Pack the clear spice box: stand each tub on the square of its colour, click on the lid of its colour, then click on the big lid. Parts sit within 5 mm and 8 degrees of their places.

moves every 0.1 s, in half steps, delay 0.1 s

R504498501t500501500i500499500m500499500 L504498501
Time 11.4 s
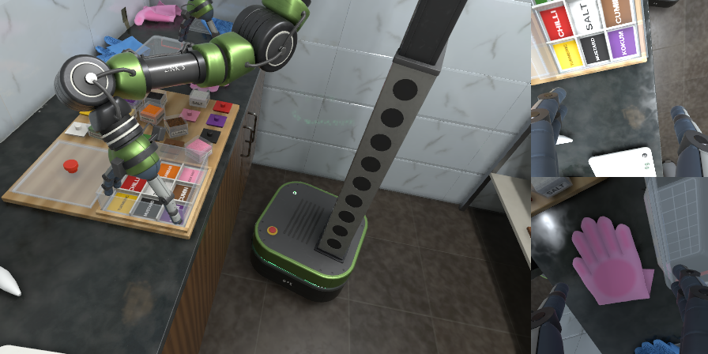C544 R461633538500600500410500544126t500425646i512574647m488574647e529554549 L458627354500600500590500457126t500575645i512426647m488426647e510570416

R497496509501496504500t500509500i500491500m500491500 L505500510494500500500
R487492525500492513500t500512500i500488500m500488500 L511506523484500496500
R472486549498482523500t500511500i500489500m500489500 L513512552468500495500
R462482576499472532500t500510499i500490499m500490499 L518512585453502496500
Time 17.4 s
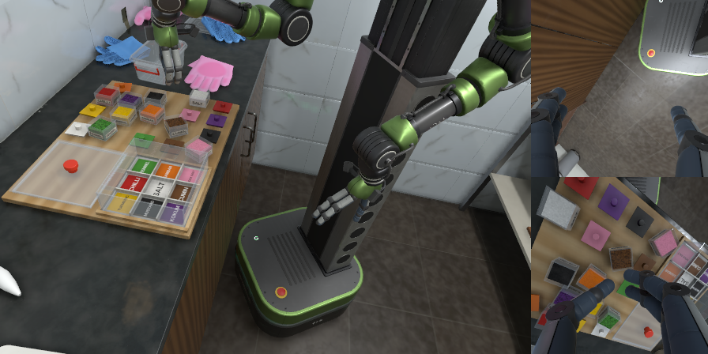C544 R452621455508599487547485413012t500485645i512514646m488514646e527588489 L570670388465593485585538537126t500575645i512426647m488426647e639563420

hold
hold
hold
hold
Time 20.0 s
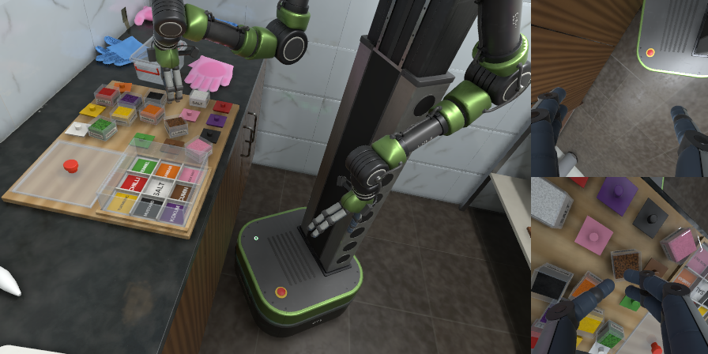C544 R452635456508599487547485413012t500485645i512514646m488514646e527602489 L570684388465593485585538536126t500575645i512426647m488426647e639577420

E360502
E385502
E418501
hold
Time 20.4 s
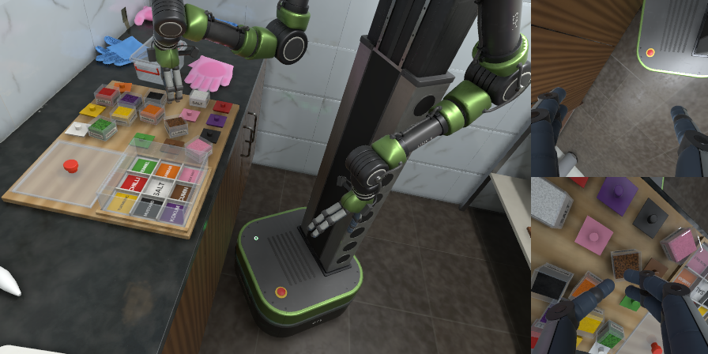C544 R452635456508599487547485413012t500485645i512514646m488514646e527602489 L570684388465593485585538536126t500575645i512426647m488426647e639577420

hold
hold
hold
hold
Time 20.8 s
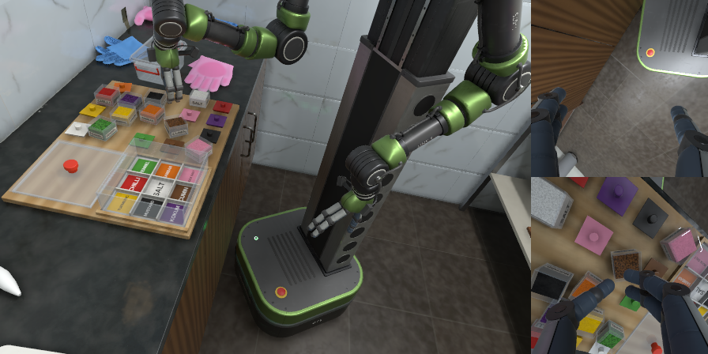C544 R452635456508599487547485413012t500485645i512514646m488514646e527602489 L570684388465593485585538536126t500575645i512426647m488426647e639577420

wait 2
R500508502
R500518502
R498536502
R498546500
R498548500
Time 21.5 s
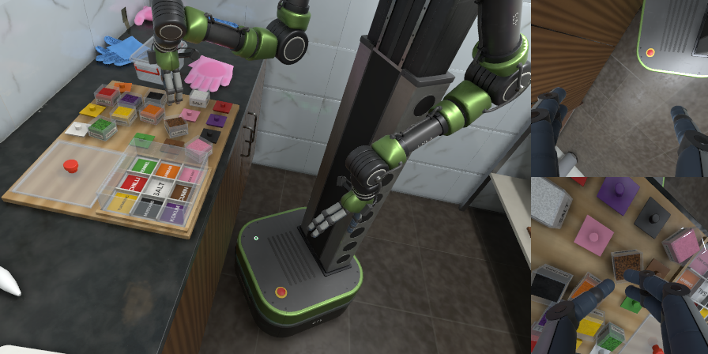C544 R451637456508599487547485413012t500485645i512514646m488514646e528602489 L570684388465593485585538536126t500575645i512426647m488426647e639577420

R498538500498498500500
R500524502
hold
hold
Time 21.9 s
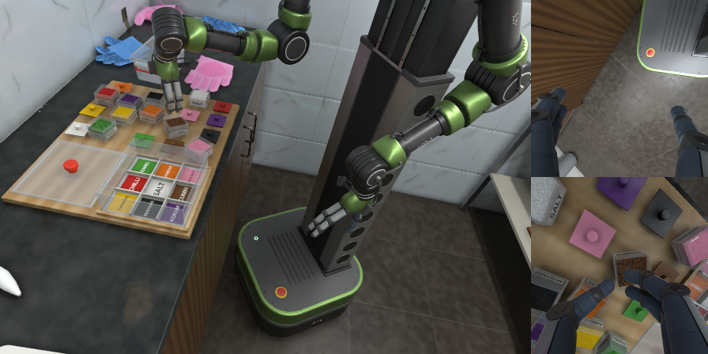C544 R451644456508599486548484414012t500485645i512514646m488514646e529602490 L570684388465593485585538536126t500575645i512426647m488426647e639577420

hold
hold
R500516500
R500532500t500503500i500497500m500497500
R502536500t500504500i500496500m500496500
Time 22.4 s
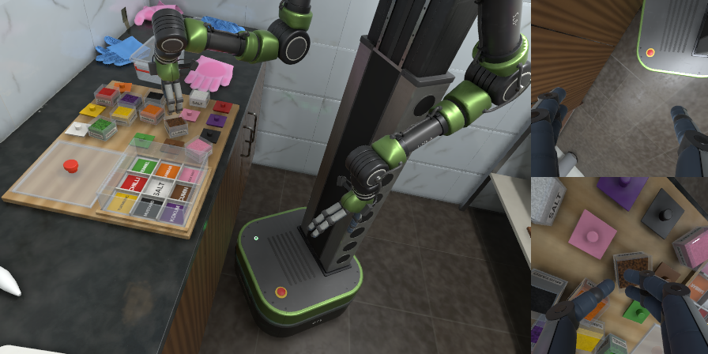C544 R451646456508599486548484414012t500485645i512514646m488514646e529602490 L570684388465593485585538536126t500575645i512426647m488426647e639577420

R502528500t500504500i500496500m500496500
Rt500504500i500496500m500496500
R500506500t500504500i500496500m500496500
Rt500504500i500496500m500496500
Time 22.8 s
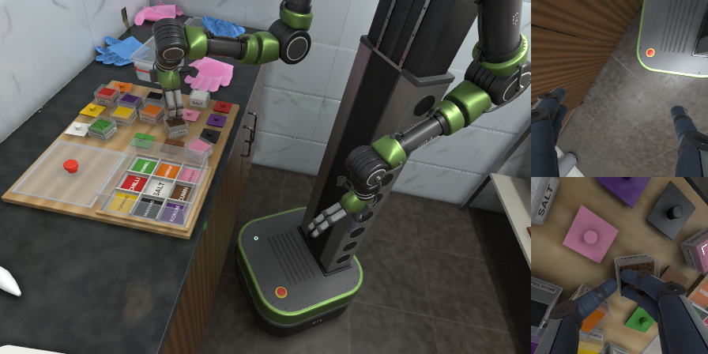C544 R451650456508599486548484414003t500490645i512509646m488509646e530602491 L570684388465593485585538536126t500575645i512426647m488426647e639577420

Rt500504500i500495500m500495500
Rt500502499i500498499m500498499
R500502500502502500500t500508496i500494497m500494497
Rt500514492i500490494m500490494
Rt500515492i500489495m500489495
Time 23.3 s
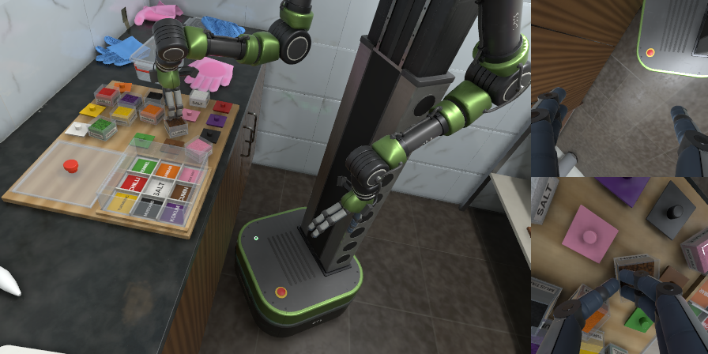C544 R451650456508599486548484414000t500492645i512508647m488508646e530602491 L570684388465593485585538536126t500575645i512426647m488426647e639577420

Ri500489495m500489495
R500496500
R500490500
R502474498500494500500
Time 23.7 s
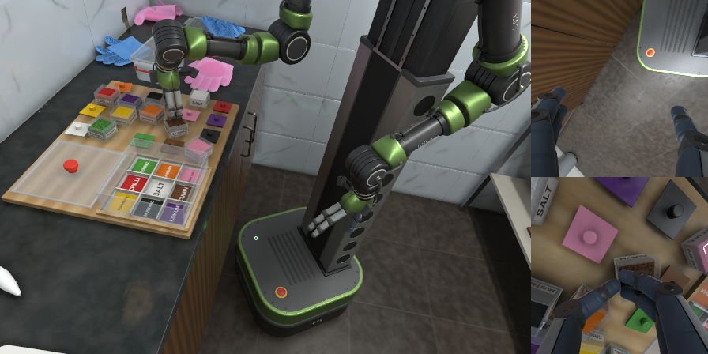C544 R451650456508599487547484413000t500493644i512507646m488507646e529602490 L570684388465593485585538536126t500575645i512426647m488426647e639577420

R503454491498486500500
R505434473498476500500
R509420446498466500500
R514418414498458498500
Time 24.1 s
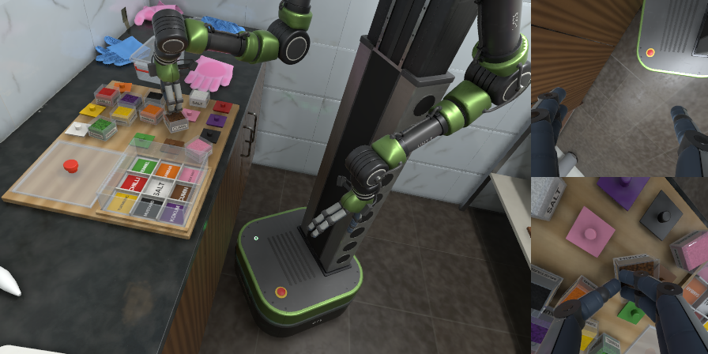C544 R452641452509599487556484419000t500493644i512507646m488507646e528602489 L570684389465593485585538536126t500575645i512426647m488426647e639577420

R518428391498452498500
R521442375497450496500
R524458366498450498500
R525470362497452496500
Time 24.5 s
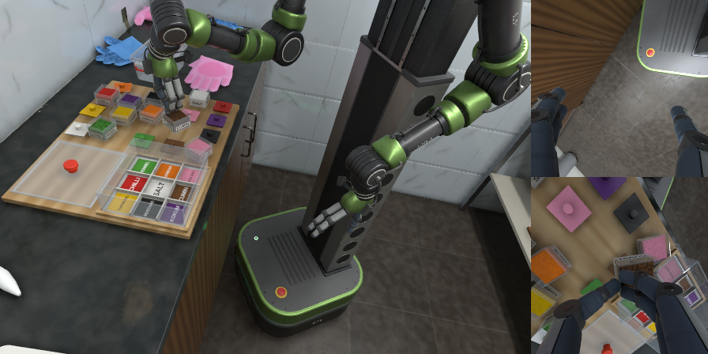C544 R455631434513598489576483437000t500493644i512507646m488507646e522601482 L570684388465593485585538536126t500575645i512426647m488426647e639577420

R527478360498452498500
R527486360497452496500
R526492358497450496500
R524498366497452496500
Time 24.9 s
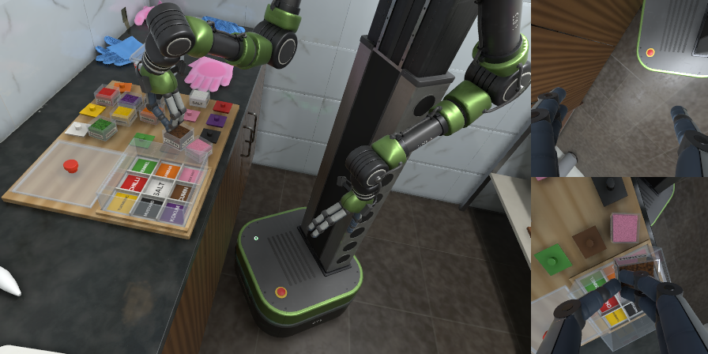C544 R459628411518598493590481460000t500493644i512507646m488507646e517598471 L570684388465593485585538536126t500575645i512426647m488426647e639577420

R522504377498456498500
R518512402498464498500
R514518427498474498500
R511518456498482498500
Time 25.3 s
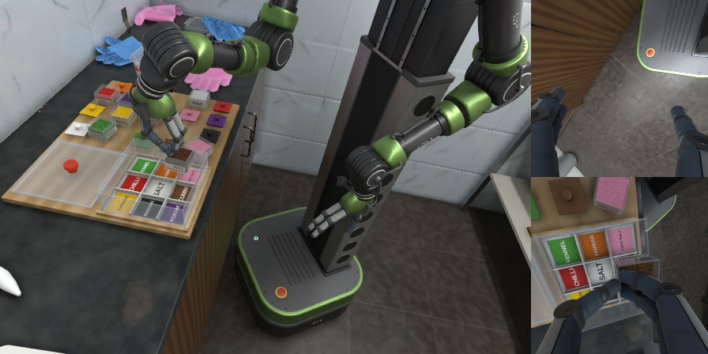C544 R462630393520598497596480481000t500493644i512507646m488507646e514594461 L570684388465593485585538536126t500575645i512426647m488426647e639577420

hold
hold
hold
hold
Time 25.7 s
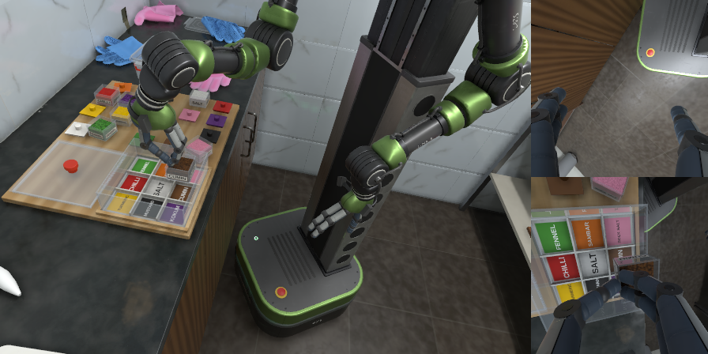C544 R463631390521598497597479485000t500493644i512507646m488507646e514593459 L570684388465593485585538536126t500575645i512426647m488426647e639577420

hold
hold
hold
R501498504
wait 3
R501526504
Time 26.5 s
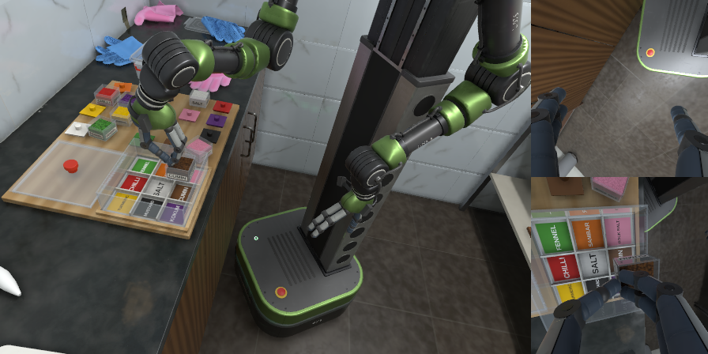C544 R463631390521598497597479485000t500493644i512507646m488507646e514593460 L570684388465593485585538536126t500575645i512426647m488426647e639577420

R501554504
R501576504
R501578504
R503568504
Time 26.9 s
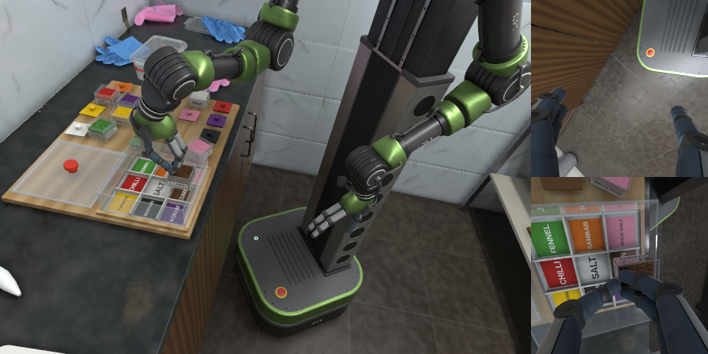C544 R463641390521598497597479485000t500493644i512507646m488507646e515594461 L570684388465593485585538536126t500575645i512426647m488426647e639577420

R502554502t500510495i500491496m500491496
R502536502t500503499i500497499m500497499
R500522502t500499500i500501500m500501500
R500510502t500498500i500502500m500502500
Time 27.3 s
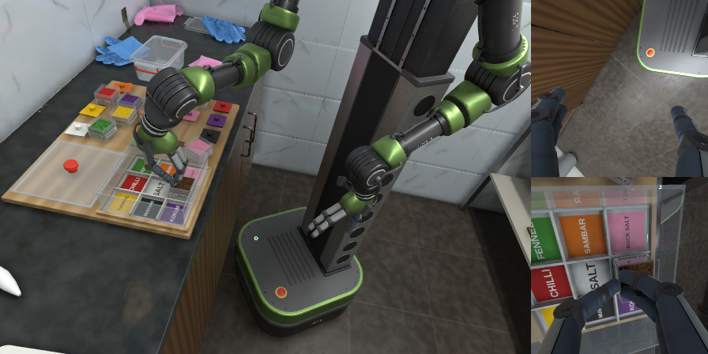C544 R463649390521598497597479485000t500492645i512508646m488508646e515594462 L570684388465593485585538536126t500575645i512426647m488426647e639577420

Rt500497500i500503500m500503500
Rt500496500i500504500m500504500
hold
Rt500496500i500503500m500503500
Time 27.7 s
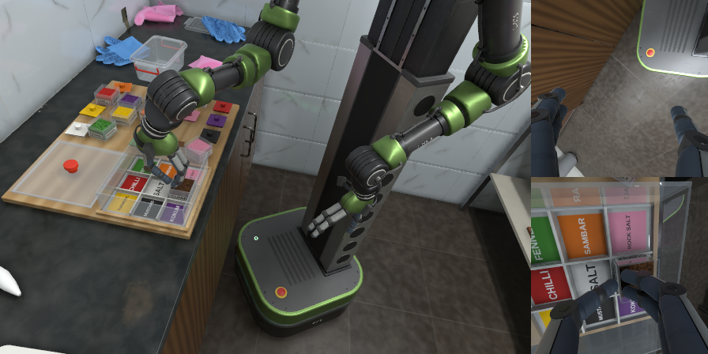C544 R463649390521598497597479485006t500488645i512512646m488512646e515594462 L570684388465593485585538536126t500575645i512426647m488426647e639577420

Ri500502500m500502500
R502490502i500502500m500502500
R502476502500502500500t500498500
R503458518500506500500t500499501
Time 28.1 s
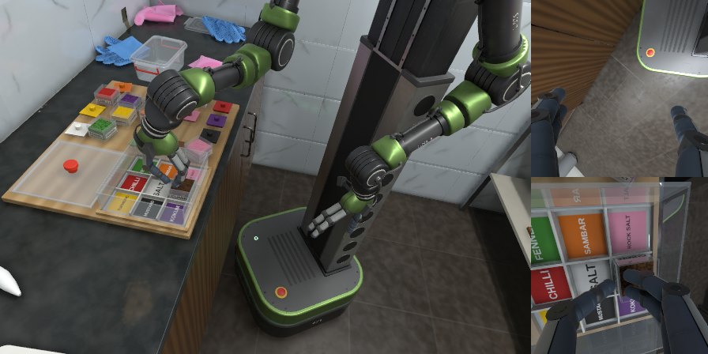C544 R463648390521598497597479485011t500486645i512514646m488514646e515594462 L570684388465593485585538536126t500575645i512426647m488426647e639577420

R507446543500516502500t500499501
R511444579501524504500
R517450613501532504500
R519460637501536504500
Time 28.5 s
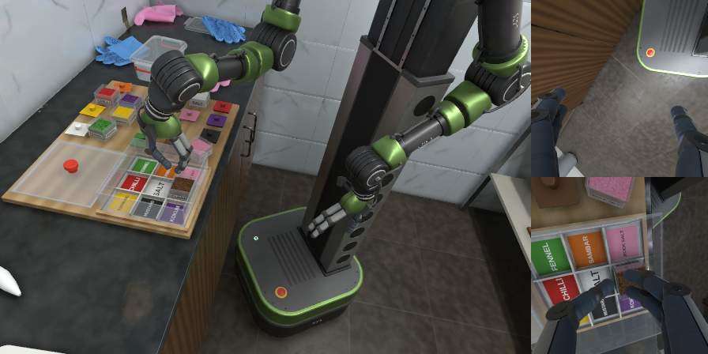C544 R464640400518598495595481474013t500485646i512514646m488514646e519597469 L570684388465593485585538536126t500575645i512426647m488426647e639577420

R521476649503540504500
R521496645503538504500
R520520628505536503500
R514536597503530504500
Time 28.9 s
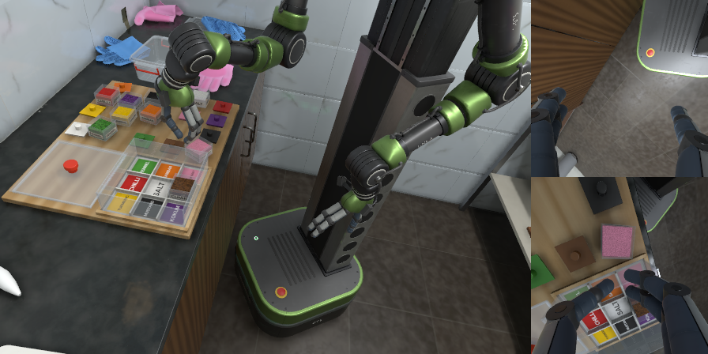C544 R467638423515599491587483455013t500484646i512514646m488514646e528602484 L570684389465593485585538536126t500575645i512426647m488426647e639577420

R511546563502522502500
R505540532502514502500
R502526514
hold
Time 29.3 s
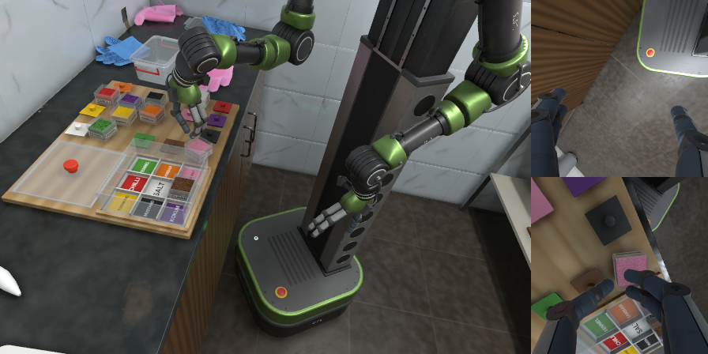C544 R468644431513599491582485445013t500484646i512514646m488514646e532603489 L570684388465593485585538536126t500575645i512426647m488426647e639577420

hold
hold
hold
R500516500
R502532500t500505500i500497500m500497500
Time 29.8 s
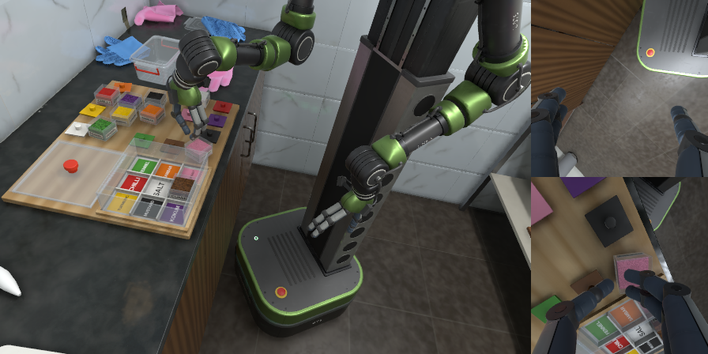C544 R468645431512599492582485445013t500484646i512514646m488514646e532603490 L570684388465593485585538536126t500575645i512426647m488426647e639577420

R502536500i500496500m500496500
R502528500t500505500
R500514500t500506500i500496500m500496500
Rt500505500i500496500m500496500
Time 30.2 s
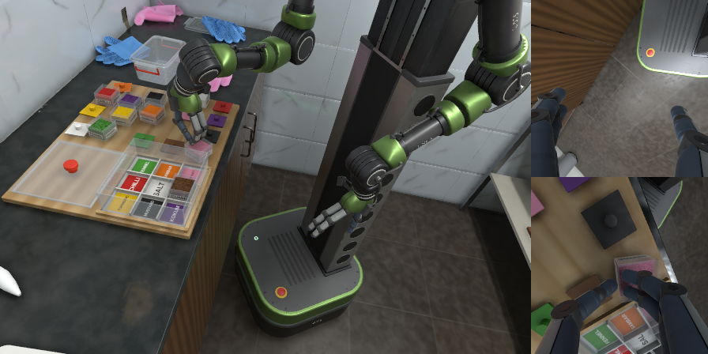C544 R468650431513599492582485445003t500490646i512510646m488510646e533603490 L570684388465593485585538536126t500575645i512426647m488426647e639577420

Rt500505499i500496500m500496500
Rt500500499i500495500m500496500
Rt500502499i500499500m500499500
R500502500t500508497i500495498m500496498
R500500500t500515494i500492496m500492496
R500494500t500517491i500489494m500488494
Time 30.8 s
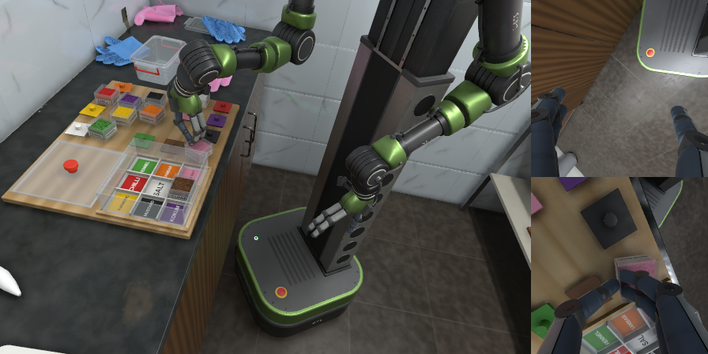C544 R468650431513599492582485445000t500493646i512508647m488508646e533603490 L570684388465593485585538536126t500575645i512426647m488426647e639577420

R500478500
R500456500t500515492i500488494
R500428500500496498500
R500404498500490498500
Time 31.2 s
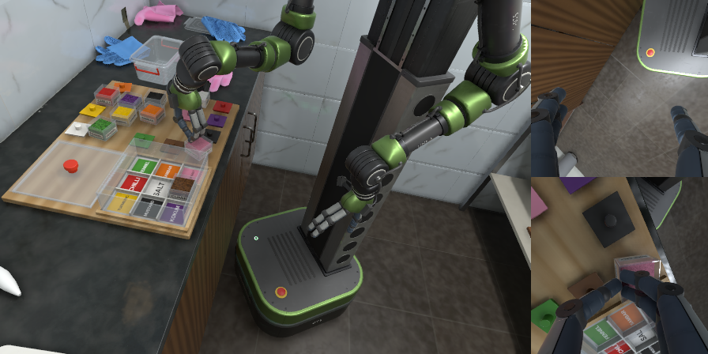C544 R468646431513599492582485445000t500495645i512508646m488508646e532603490 L570684388465593485585538536126t500575645i512426647m488426647e639577420

R498388488499480496500
R497384468497470496500
R492406441497464496500
R489446411497460496500
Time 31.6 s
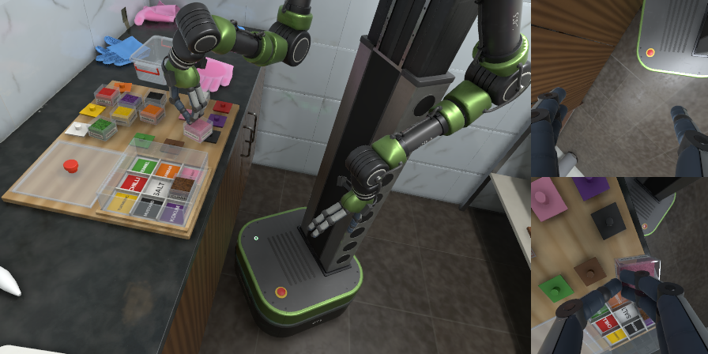C544 R468627427515599492589483458000t500495645i512508646m488508646e527602484 L570684389465593485585538536126t500575645i512426647m488426647e639577420

R487488397499460494500
R487520399499462494500
R490536417499468496500
R494538440498476498500
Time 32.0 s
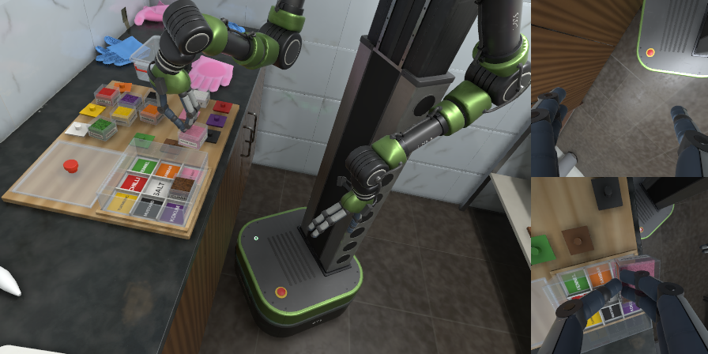C544 R466627411520598496595480478000t500495645i512508646m488508646e521599473 L570684388465593485585538536126t500575645i512426647m488426647e639577420

R498528462498484498500
R499516482
R499506494498496500500
R500502500
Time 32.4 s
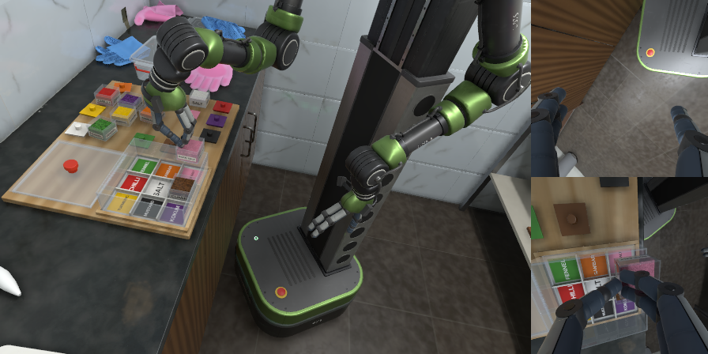C544 R465631406521598497597479485000t500495645i512508646m488508646e519598471 L570684388465593485585538536126t500575645i512426647m488426647e639577420

hold
hold
R500526502t500514494m500487494
R498554502
R500576502
